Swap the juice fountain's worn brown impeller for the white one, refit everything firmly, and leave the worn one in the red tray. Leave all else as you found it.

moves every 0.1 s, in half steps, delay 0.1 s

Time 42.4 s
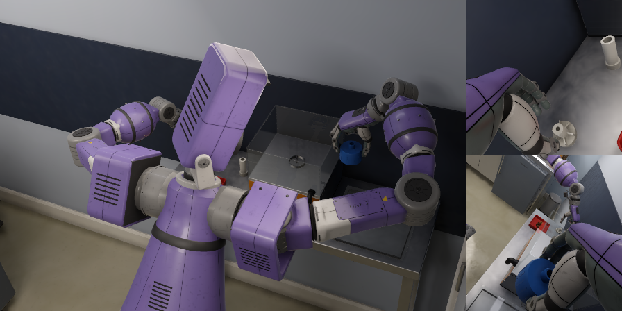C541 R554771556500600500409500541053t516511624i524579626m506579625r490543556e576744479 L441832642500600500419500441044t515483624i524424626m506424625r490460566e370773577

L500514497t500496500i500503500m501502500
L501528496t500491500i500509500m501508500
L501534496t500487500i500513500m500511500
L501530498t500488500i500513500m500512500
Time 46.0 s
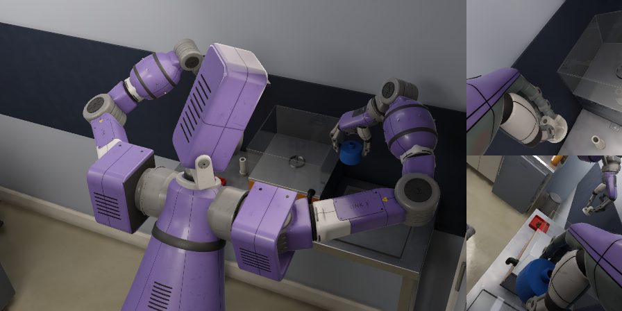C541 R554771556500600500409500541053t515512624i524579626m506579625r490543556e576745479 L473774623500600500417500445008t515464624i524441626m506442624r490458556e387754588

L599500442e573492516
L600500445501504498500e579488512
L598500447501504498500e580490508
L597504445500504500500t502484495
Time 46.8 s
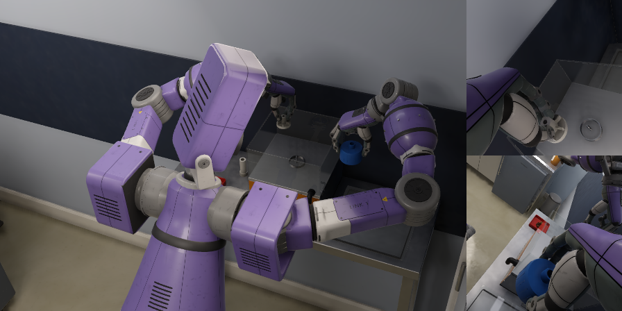C541 R554771556500600500409500541053t515512624i524579626m506579625r490543556e576744479 L513777601500600500414500449008t514465624i523442625m506442625r490457556e421753592

L526598485498502499500t502487496i499508497m500505498e509548494
L509592494t502488496i498507497
L501570498
L500538500501500498500t502489497
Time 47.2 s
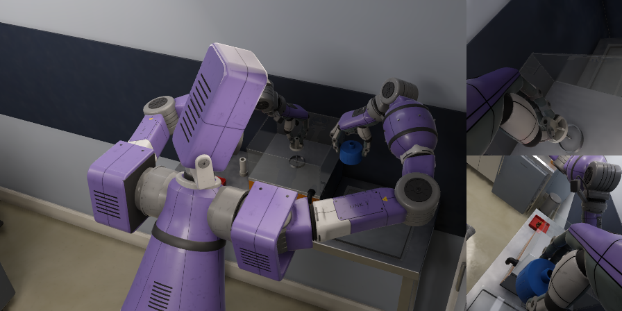C541 R554771556500600500409500541053t515512624i524579626m506579625r490543556e576744479 L521795597500600499413499450008t514465624i525442625m506441625r490457556e426762590

hold
Lt502487496
hold
hold
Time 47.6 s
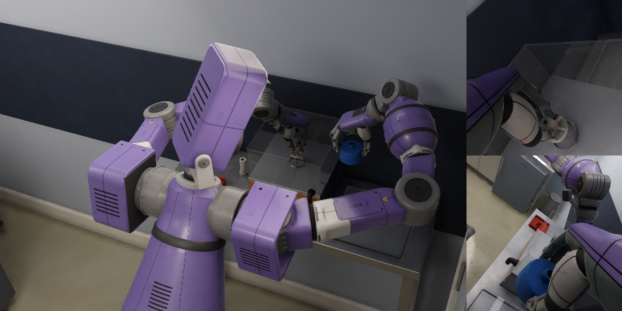C541 R554771556500600500409500541053t515512624i524579626m506579625r490543556e576744479 L521800597500600500413500450009t514465624i524442625m506442625r490457556e425765590

L499502502
L499504502
L499508502
L500510500
L500512500
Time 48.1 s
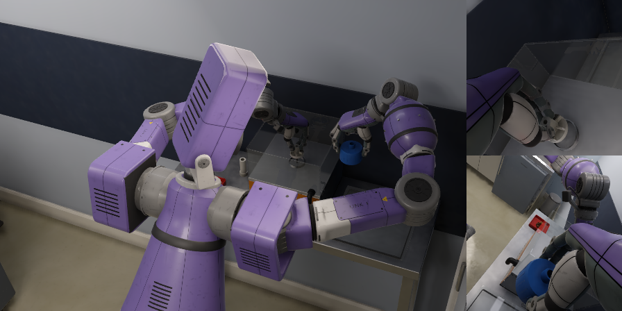C541 R554771556500600500409500541053t515512624i524579626m506579625r490543556e576744479 L520801597500600500413500450009t514465624i524442625m506442625r490457556e425765590

L500512500
L500512500
L498512499
L498512499
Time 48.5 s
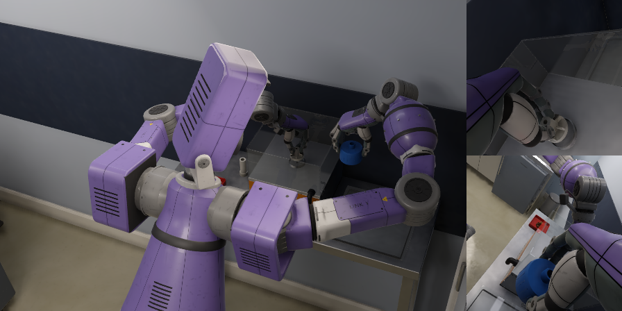C541 R554771556500600500409500541053t515512624i524579626m506579625r490543556e576744479 L520804597500600500413500450009t514465624i524442625m506442625r490457556e424767590

L500512500
L500512500
L500510500
L500510500
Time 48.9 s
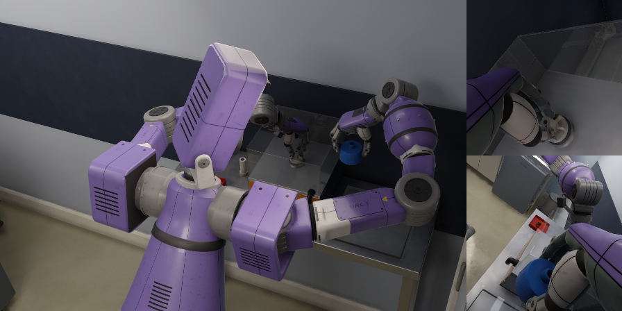C541 R554771556500600500409500541053t515512624i524579626m506579625r490543556e576744479 L520806597500600500413500450009t514465624i524442625m506442625r490457556e424768589

L500512500
L500512500
L500510500
L499508502t503487496
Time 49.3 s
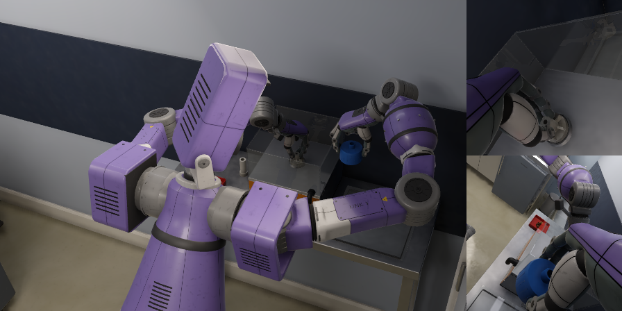C541 R554771556500600500409500541053t515512624i524579626m506579625r490543556e576744479 L520808597500600500413500450009t514465624i524442625m506442625r490457556e424770589

hold
hold
hold
L500500500t501493498i499504499m500503499
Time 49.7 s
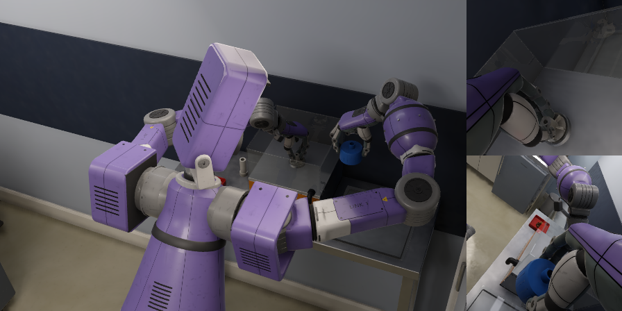C541 R554771556500600500409500541053t515512624i524579626m506579625r490543556e576744479 L520809597501600500413500450009t515465624i524442625m506442625r490457556e424770589

Rt502525496 L500498500t499500500i500501500m500501500
Lt500501500i500499500m500499500
Lt500502500i500499500m500498500
Lt500502500i500498500m500497500
R498500503500498500500 L500496500t500502500i500497500m500497500
R484500521500494500500 L500474500t500507500i500491499m500492500r500501504
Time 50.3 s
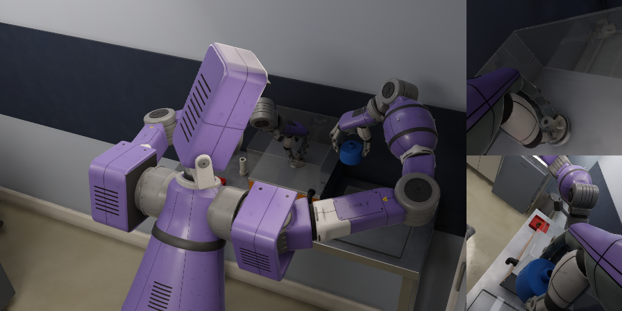C541 R554771556500600500409500541053t516511624i524579626m506579625r490543556e576744480 L520809597500600500413500450015t515468625i525439626m507439625r490457556e424770589

R466500542500488500500 L500448500t500512500i499487500m500487500r500502506e505466506
R448500566500480500500 L499418502t500516500i499484500m500484500r500503507
R436500577500476500500 L495404504m500489500r500501505
R430500585500474500500e466486605 L486398509i500495500r500500504
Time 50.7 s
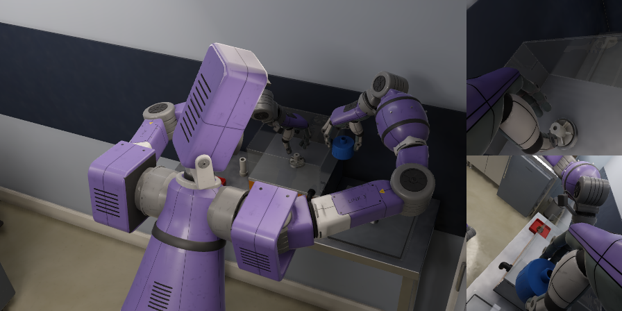C541 R548771563500600500406500533053t516511624i524579626m506579625r490543556e574744489 L520799597500600500413500450039t514480625i524426626m507426625r490459562e424764590

R430500585501474498500 L469404517499498502500r500500502
R429502587501474498500 L446418532500496500500
R429508584500474500500 L427442543500494500500
R435530579500476500500 L414470550500494500500e424484505
